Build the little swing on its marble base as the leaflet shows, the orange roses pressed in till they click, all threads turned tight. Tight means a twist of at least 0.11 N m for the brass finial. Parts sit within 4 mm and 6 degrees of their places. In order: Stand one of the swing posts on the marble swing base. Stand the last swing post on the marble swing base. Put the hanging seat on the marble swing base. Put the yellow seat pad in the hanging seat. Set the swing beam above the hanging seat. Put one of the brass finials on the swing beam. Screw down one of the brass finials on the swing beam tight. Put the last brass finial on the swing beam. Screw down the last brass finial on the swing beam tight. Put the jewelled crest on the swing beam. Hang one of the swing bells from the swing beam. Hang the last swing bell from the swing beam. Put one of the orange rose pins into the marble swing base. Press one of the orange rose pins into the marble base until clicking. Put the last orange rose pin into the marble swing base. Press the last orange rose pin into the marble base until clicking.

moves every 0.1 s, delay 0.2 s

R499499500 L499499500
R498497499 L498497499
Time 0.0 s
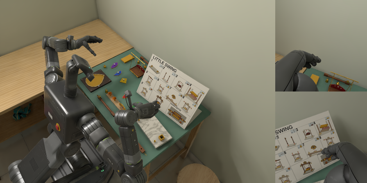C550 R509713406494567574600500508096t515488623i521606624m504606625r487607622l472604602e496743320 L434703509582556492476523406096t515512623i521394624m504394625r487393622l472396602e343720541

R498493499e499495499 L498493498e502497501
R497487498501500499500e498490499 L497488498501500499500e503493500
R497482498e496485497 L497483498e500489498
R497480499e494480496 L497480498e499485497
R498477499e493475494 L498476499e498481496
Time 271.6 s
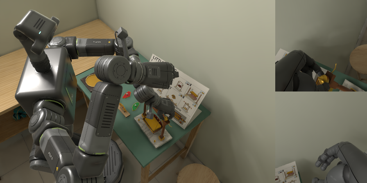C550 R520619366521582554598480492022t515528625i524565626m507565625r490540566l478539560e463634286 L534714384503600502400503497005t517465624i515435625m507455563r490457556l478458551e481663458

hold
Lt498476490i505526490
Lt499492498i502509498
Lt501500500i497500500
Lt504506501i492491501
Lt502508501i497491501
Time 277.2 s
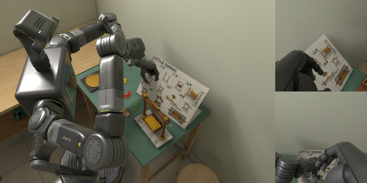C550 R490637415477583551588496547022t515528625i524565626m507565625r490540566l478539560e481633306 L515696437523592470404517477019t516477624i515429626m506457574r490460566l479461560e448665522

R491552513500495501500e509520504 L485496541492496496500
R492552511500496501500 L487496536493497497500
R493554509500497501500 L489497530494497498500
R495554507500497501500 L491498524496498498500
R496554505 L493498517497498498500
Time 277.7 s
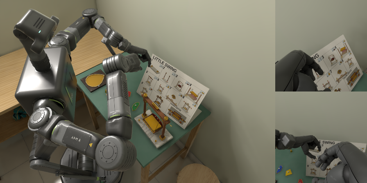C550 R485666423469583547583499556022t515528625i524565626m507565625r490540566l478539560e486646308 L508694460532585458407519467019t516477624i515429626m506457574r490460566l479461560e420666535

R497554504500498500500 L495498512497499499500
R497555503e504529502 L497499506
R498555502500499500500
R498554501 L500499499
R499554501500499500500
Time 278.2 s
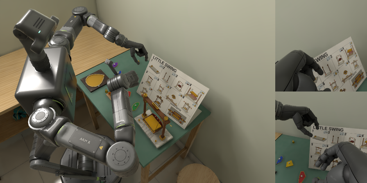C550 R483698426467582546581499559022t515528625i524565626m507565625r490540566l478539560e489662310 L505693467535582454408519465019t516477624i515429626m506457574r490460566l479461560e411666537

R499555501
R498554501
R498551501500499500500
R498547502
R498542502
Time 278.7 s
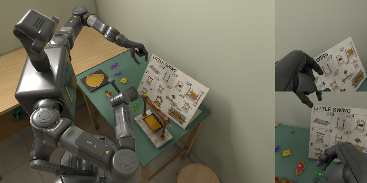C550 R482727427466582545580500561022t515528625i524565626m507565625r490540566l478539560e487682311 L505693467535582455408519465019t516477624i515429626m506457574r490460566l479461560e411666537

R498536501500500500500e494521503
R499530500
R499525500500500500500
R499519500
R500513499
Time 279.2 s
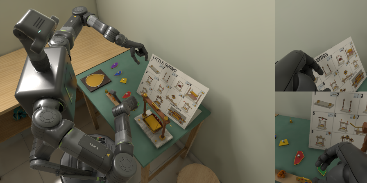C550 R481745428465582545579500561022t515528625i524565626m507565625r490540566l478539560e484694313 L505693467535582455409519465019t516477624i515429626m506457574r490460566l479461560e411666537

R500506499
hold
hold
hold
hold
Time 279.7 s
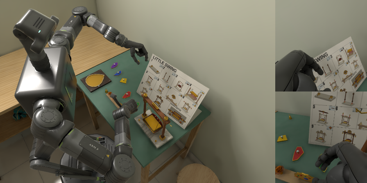C550 R481750428465582545579500561022t515528625i524565626m507565625r490540566l478539560e483696314 L505693467535582455408519465019t516477624i515429626m506457574r490460566l479461560e411666537

hold
L501500497
hold
R500500499
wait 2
R497505503500499500500
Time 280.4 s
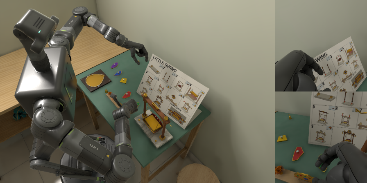C550 R481750428465582545579500561022t515528625i524565626m507565625r490540566l478539560e483696314 L506694467535582455409519465019t516477624i515429626m506457574r490460566l479461560e412666537

R494512507
R491518511501499501500
R490520513
R491519511
R493516509
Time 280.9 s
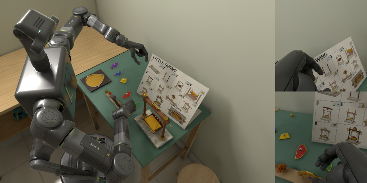C550 R477758433464582545578501562022t515528625i524565626m507565625r490540566l478539560e481702318 L506694467535582455409519465019t516477624i515429626m506457574r490460566l479461560e412666537

R495511506
R496508504
hold
R499501500500499500500
R500499499
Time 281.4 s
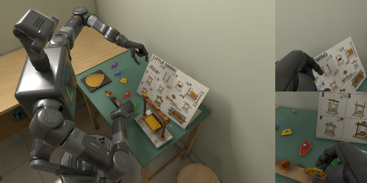C550 R475763436464582545578500562022t515528625i524565626m507565625r490540566l478539560e479708322 L505693467535582455409519465019t516477624i515429626m506457574r490460566l479461560e412666537

Rt500506500i500493500m500495500
hold
Rt500506500i500493500m500495500
Rt500506500i500493500m500494500
Rt500506500i500493500m500495500
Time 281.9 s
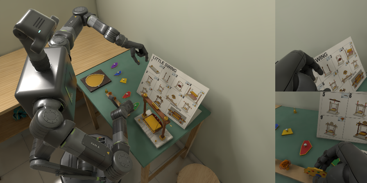C550 R475763436463582545578500563011t515534625i524559626m507560625r490540566l478539560e480707322 L505693466535582455408519465019t516477624i515429626m506457574r490460566l479461560e412666537

Rt500506499i500493499m500494499
Rt500506500m500494500
Rt500504498i499495498m500498499
Rt500509497i498494498m499498499r500500498l501501498
Rt501514494i498492497m499496497r500500497
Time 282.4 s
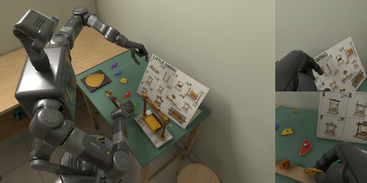C550 R475763436463582545578500563000t515538625i524553626m507554626r490540566l478539560e480707322 L506694467535582455408519465019t516477624i515429626m506457574r490460566l479461560e412666537

Rt501514495i498491497m499495497l501500497
Rr500500497l501500497
Rr500500497
Rr500500497l500500498
Rr500500497l500500498
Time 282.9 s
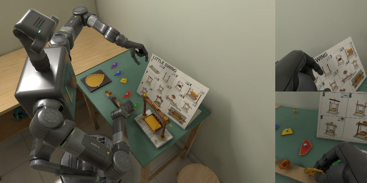C550 R475763436463582545578500563000t515539624i525552626m506553625r490540562l479539556e480707322 L506694467535582455409519465019t516477624i515429626m506457574r490460566l479461560e412666537

R499496499
R500490499500501499500r500501497l500501498
R500482499
R500478498
R500478499t502514495r499501498l500501498
R499482499
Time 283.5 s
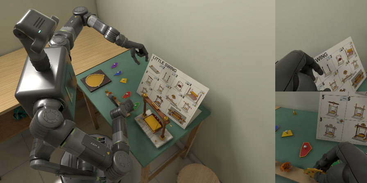C550 R475758436465582545578500562000t515539624i525552626m506554625r490541558l479540553e481705321 L505693466535582455408519465019t516477624i515429626m506457574r490460566l479461560e412666537

R499488499
R500494499r500502499l500501499
hold
R500499499
hold
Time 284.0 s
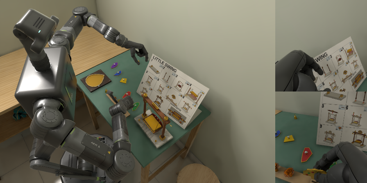C550 R475752436464582545578500562000t515540624i525552626m506554625r490543556l478542551e482702321 L505694466535582455408519465019t516477624i515429626m506457574r490460566l479461560e412666537

R499497495
R499492489500501500500
R499485481
R499480474500502500500e498483476
R499476468500502501500
R501471463500502501500
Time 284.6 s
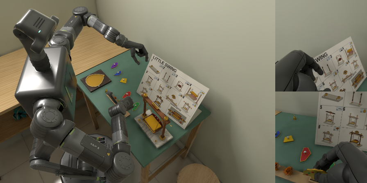C550 R475748431465582545579500561000t515540624i525552626m506554625r490543556l478542551e482698314 L506694467535582455408519465019t516477624i515429626m506457574r490460566l479461560e412666537

R504466461500503501500
R508463461500503501500i497491496
R515461463500503501500
R522461468500503501500
R529461475500503501500
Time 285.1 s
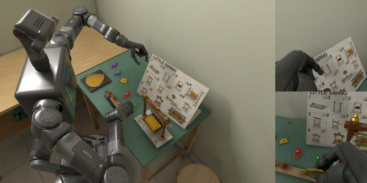C550 R478731411467582547582501557000t515539624i524551626m506554625r490543556l478542551e476681294 L505693466535582455408519465019t516477624i515429626m506457574r490460566l479461560e412666537

R535462482500503501500
R540463488500503500500
R543465493500503500500e504474503
R543469497500503501500
R541473500500503501500
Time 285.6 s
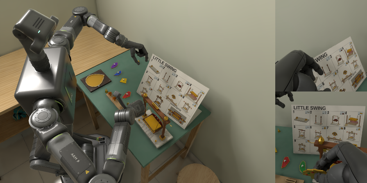C550 R499709401469581549586501551000t515540624i524551626m506554625r490543556l478542551e473664288 L505693466535582455409519465019t516477624i515429626m506457574r490460566l479461560e412666537

R538476502
R533480502500502500500
R529487502500502500500
R524497502
R517506501500501500500
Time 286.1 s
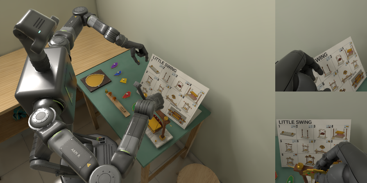C550 R517698402470581550588502548000t515540624i524551626m506554625r490543556l478542551e478660294 L506693466535582455409519465019t516477624i515429626m506457574r490460566l479461560e412666537

R509509500500501500500
R503508499
hold
hold
R499499500
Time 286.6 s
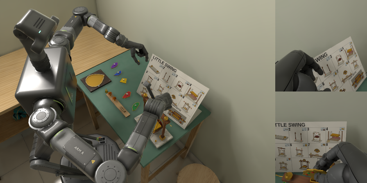C550 R523701402470581550588503547000t515540624i524551626m506554625r490543556l478542551e480662296 L506694466535582455408519465019t516477624i515429626m506457574r490460566l479461560e412666537

hold
R499500500t504514495m500494497
R499502500499500500500
R499504501498500499500
R499504500
R499504500499500500500
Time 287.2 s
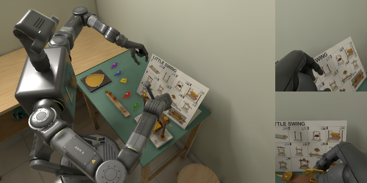C550 R523703403471582549588503547000t515539624i524552626m507554625r490543556l478542551e481662296 L506694466535582455408519465019t516477624i515429626m506457574r490460566l479461560e412666537

R499505500
R499505500
R499505499
R499505499e500499500
R499505499
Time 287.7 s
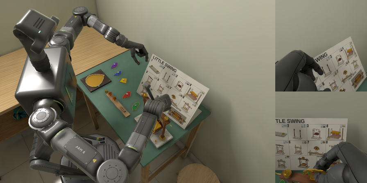C550 R523706403471582548588504547000t515540624i524552626m507554625r490543556l478542551e481663297 L506694466535582455408519465019t516477624i515429626m506457574r490460566l479461560e412666537

R499504499
R499504499
hold
hold
Rt502510497i498494498m499496498
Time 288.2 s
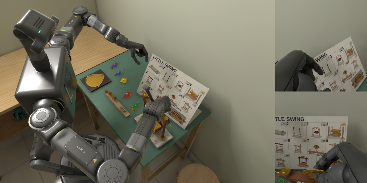C550 R523708403471582549588503547000t515539624i524552626m506554625r490543556l478542551e481663297 L506694466535582455408519465019t516477624i515429626m506457574r490460566l479461560e412666537

Rt501503499i499498499m500499499
R499499499t500499500i500501500m500501500
Rt500498500i500501500m500501500
Rt500498500i500502500m500502500
Rt500498500i500502500m500502500
Rt500494500i500508500m500506500r500499502l500499501
Ri500508500m500506500r500498504l500498504
Rr500499503l501497504
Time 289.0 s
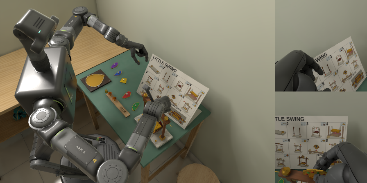C550 R523708403471582549588504547007t515535625i524556626m507558625r490543556l478542551e481663297 L506694466535582455408519465019t516477624i515429626m506457574r490460566l479461560e412666537

Rr500499506l501499505
hold
R499498500l500500502 L499498499500499500500t499501500i500500499
R499493499r500500502l500500502 L499494501498499501500
R499486499r500500502 L499489502495499502500
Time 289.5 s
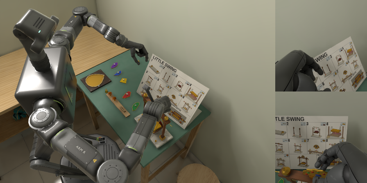C550 R523708403471582549588504547016t515531625i524562626m507562625r490541563l479540557e481663297 L506694466535582455409519464019t515477624i515429626m506457574r490460566l479461560e412666537

R499481499r500500502l500500502 L499483504491498503500i500499501
R498478500 L498479506489497504500
R499479500r500499501l501500501 L498474508487496505500
R499481499 L498470509484496506500i500501500
R499485499 L498470509483496506500
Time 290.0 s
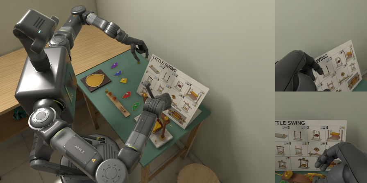C550 R523700403471582549588504547016t515531625i524562626m507563625r490541565l478539559e481659297 L505686468533577445409509459020t515478624i515428626m506456574r490460566l479461560e408663537

R499488499 L498472509483495506500
L498477509482495507500
R500497499 L498483509482495508500
L498488508483495507500
L498490508483495507500
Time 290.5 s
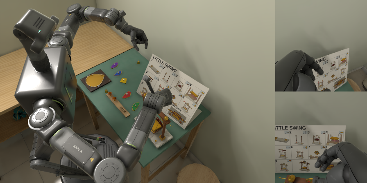C550 R523694403471582549588503547016t515531625i524562626m507563625r490540566l479539559e481658297 L504671473530559425414484452020t515478624i515428626m506456574r490460566l479461560e404662538

L498491509483494507500
L497491508483494508500
L497493508483494508500
L497494508483494508500
L498494507484494508500
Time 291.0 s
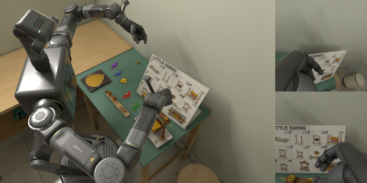C550 R523694403471582549588504547016t515531625i524562626m507563625r490540566l479539559e481658297 L503666478533535412424455453020t515478624i515428626m506456574r490460566l479461560e399662538

L498494507484494508500
L497494507483494508500
L497494507484494508500
L497494507484494509500
L497494506484494509500
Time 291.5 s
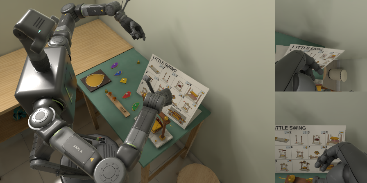C550 R523694403471582549588504547016t515531625i524562626m507563625r490540566l479539559e481658297 L503662482539514409436433462020t515478624i515428626m506456574r490460566l479461560e395661538

L497494506484494508500
L497494506484494508500
L497494507483493508500
L497494506483493508500
L497495506484494508500
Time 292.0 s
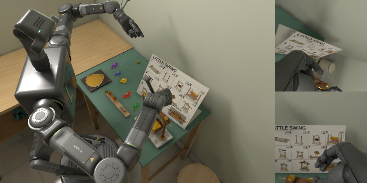C550 R523694403471582549588504547016t515531625i524562626m507563625r490540566l479539559e481658297 L502658486550492414453414481020t515478624i515428626m506456574r490460566l479461560e390661537

L497495506484494509500
L497495506484494509500
L497496505484494509500
L497496505484494509500
L497496505484493509500e493502500
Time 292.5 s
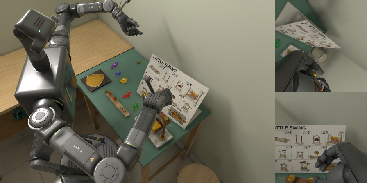C550 R523694403471582549588504547016t515531625i524562626m507563625r490540566l479539559e481658297 L501656490562476425468405504020t515478624i515428626m506456574r490460566l479461560e386660537

L497496505484493508500e493503500
L497495505484494508500
L497494505484494509500
L497496505484493509500
L497495504484493509500
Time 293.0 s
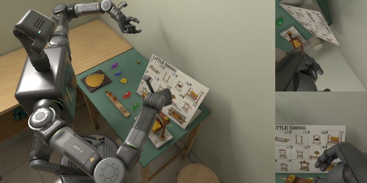C550 R523694403471582549588503547016t515531625i524562626m507563625r490540566l479539559e481658297 L500654494573467441480406527020t515478624i515428626m506456574r490460566l479461560e382661536

L497495504484494509500
L498495505484494508500
L498495505484493508500
L497496505484493508500
L497496505484494508500
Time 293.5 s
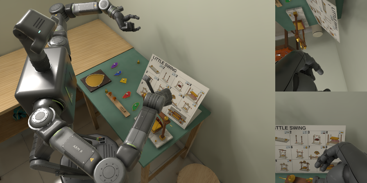C550 R523694403471582549588504547016t515531625i524562626m507563625r490540566l479539559e481658297 L499651498586465463490417555020t515478624i515428626m506456574r490460566l479461560e378660535

L498497504484494508500
L498497504484494508500
L498497505484493508500
L498496505483493508500
L498496504483493508500
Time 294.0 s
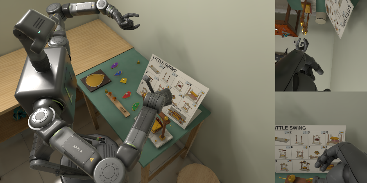C550 R523694403471582549588504547016t515531625i524562626m507563625r490540566l479539559e481658297 L498651502594470482493434575020t515478624i515428626m506456574r490460566l479461560e375659534

L498497504484494508500
L498497505484494508500
L498496505484493508500
L498496505484493508500
L498496506484493507500
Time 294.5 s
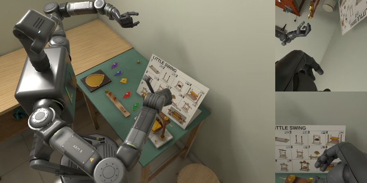C550 R523694403471582549588503547016t515531625i524562626m507563625r490540566l479539559e481658297 L497650506598482502491459591020t515478624i515428626m506456574r490460566l479461560e371657533

L499497505483493507500
L499498505483493507500e496496498
L499499505483493506500e495497498
L499499506484493506500e495496498
L499500506483492506500e495493497
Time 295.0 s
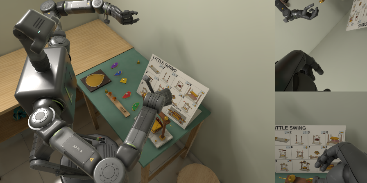C550 R523694403471582549588503547016t515531625i524562626m507563625r490540566l479539559e481658297 L496649510598498518482487597020t515478624i515428626m506456574r490460566l479461560e369654532

L499499506483492506500
R500499499 L499499505483492506500
L499499505483493506500
L499500505484493506500
L499499507484492506500
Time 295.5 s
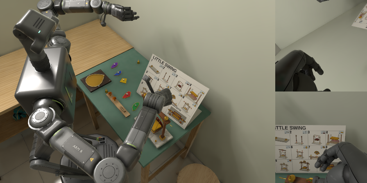C550 R523694403471582549588503547016t515531625i524562626m507563625r490540566l479539559e481658297 L496650514594516530468515594020t515478624i515428626m506456574r490460566l479461560e366649530

L499499507483492506500
L499499507483492505500
L499500506483492505500
L500501506484492505500
L500503507484491504500
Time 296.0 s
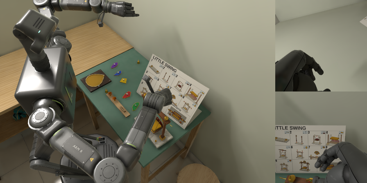C550 R523694403471582549588503547016t515531625i524562626m507563625r490540566l479539559e481658297 L495651519587536534453539579020t515478624i515428626m506456574r490460566l479461560e365641527

L499504507483490503500
L499505507483490503500
L499505507484490503500
L500505507484490503500
L500505507484490503500
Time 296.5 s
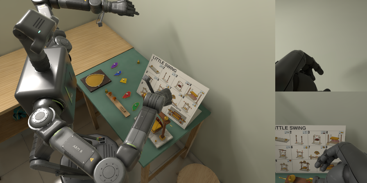C550 R523694403471582549588503547016t515531625i524562626m507563625r490540566l479539559e481658297 L494654523578552534438556555020t515478624i515428626m506456574r490460566l479461560e365635525

L499505508483490503500
L499505508483491503500
L499505508484491503500
L500505508484490503500
L500506508484489503500
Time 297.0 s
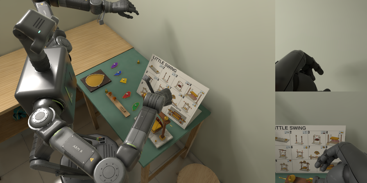C550 R523694403471582549588503547016t515531625i524562626m507563625r490540566l479539559e481658297 L493658527569566529428565523020t515478624i515428626m506456574r490460566l479461560e366630523

L499508507484489502500
L499511507485488501500
L499512507486488501500
L499509505491492501500
L500503501497497500500
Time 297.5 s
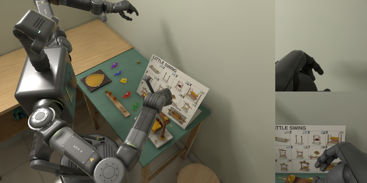C550 R523694403471582549588503547016t515531625i524562626m507563625r490540566l479539559e481658297 L492663532562576521424565489020t515478624i515428626m506456574r490460566l479461560e368628523

L500499499
hold
hold
hold
hold
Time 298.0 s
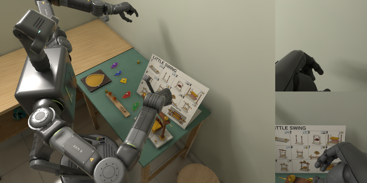C550 R523694403471582549588503547016t515531625i524562626m507563625r490540566l479539559e481658297 L492665533561577520425564482020t515478624i515428626m506456574r490460566l479461560e368629524

R501500499
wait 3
L500505503494495500500
L499512506488489500500e505503504
L499515508485487500500
L499515508485487500500
L499515508485487500500
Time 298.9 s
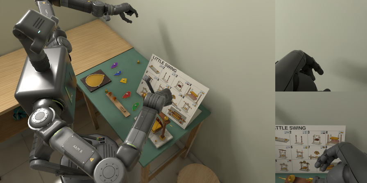C550 R523694403471582549588503547016t515531625i524562626m507563625r490540566l479539559e481658297 L492669535559579517428561467020t515478624i515428626m506456574r490460566l479461560e369630525

L499515508486487501500
L499515508486487501500
R500499499 L499515508486487500500
L498517508487486500500
L498521508487486500500
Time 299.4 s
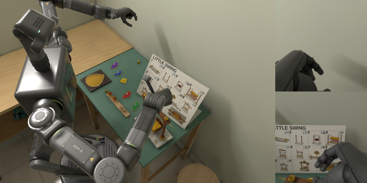C550 R523694403471582549588504547016t515531625i524562626m507563625r490540566l479539559e481658297 L491678539556583508439547436020t515478624i515428626m506456574r490460566l479461560e373635528

L498524508487485499500
L499526508488485499500
L499529508488484499500
L499532508489484499500
L498539507490485499500
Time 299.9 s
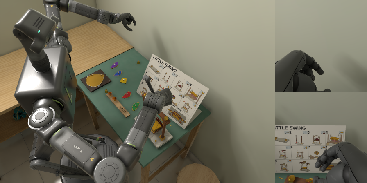C550 R523694403471582549588503547016t515531625i524562626m507563625r490540566l479539559e481658297 L490690544556583503461530413020t515478624i515428626m506456574r490460566l479461560e378643533

L498547506491486499500
L499553505493487499500
L499554505494489500500
L499556504495490500500
L499555504495490499500
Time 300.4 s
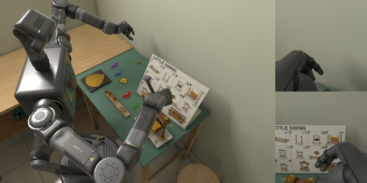C550 R523694403471582549588503547016t515531625i524562626m507563625r490540566l479539559e481658297 L490715548557582504486514402020t515478624i515428626m506456574r490460566l479461560e386656537

L499552503495491499500
L498547503496491499500
L498543502496492500500
L499536502497493500500
L499530502498494500500
